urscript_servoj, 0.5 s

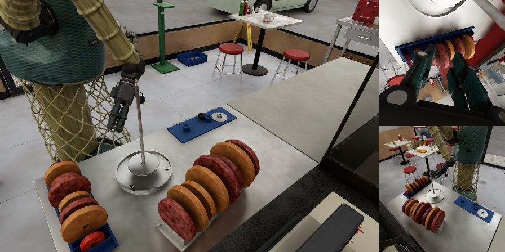R joints 134 21 20 130 -93 -75 41, 572 -336 200, 9 -72 -68, 66 -47 58, 32. Torso joints 685. Camera 1090 -872 744, -31 73 -60, 90 42 5
servoj([2.3444, 0.3610, 0.3504, 2.2650, -1.6275, -1.3028, 0.7171])
rq_move(182)
set_torso([0.685])

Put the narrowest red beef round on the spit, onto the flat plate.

servoj([2.4702, 0.6381, 0.2064, 2.2188, -1.5416, -1.2117, 0.1663])
